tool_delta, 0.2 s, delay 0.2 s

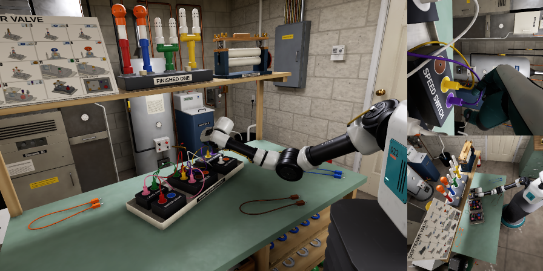R 17 431 1106, 25 70 67, -92 -5 39, 16, tips 15 25 124, 15 68 126, 7 44 74, -10 40 66, -22 40 59. Base. Camera 547, -2 32 95, 100 6 0

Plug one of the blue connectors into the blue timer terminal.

R512454442498510477499t500500500i500500500m500500500l500500500 B500500500
